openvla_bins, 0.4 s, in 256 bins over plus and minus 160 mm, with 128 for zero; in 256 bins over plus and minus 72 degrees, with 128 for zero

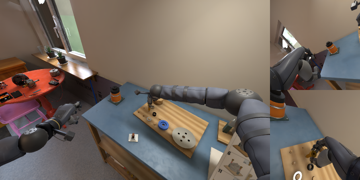R 105 99 749, 0 80 60, 8 -60 80, 19, tips 16 28 124, 24 63 125, 6 62 125, -9 41 58, -21 40 53. L -291 125 564, 6 31 95, -9 95 -31, 16, tips 17 -25 106, 17 -68 108, 6 -44 74, -10 -40 66, -22 -39 60. Base. Camera 617, 0 -80 -60

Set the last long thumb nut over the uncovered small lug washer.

147 99 98 128 127 127 13 128 128 128 128 128 128 128 128 128 128 129 127 128 129 127 128 128 128 128 128 128 42 128 128 128 128 128 128 128 128 128 128 128 128 128 128 128 128 128 128
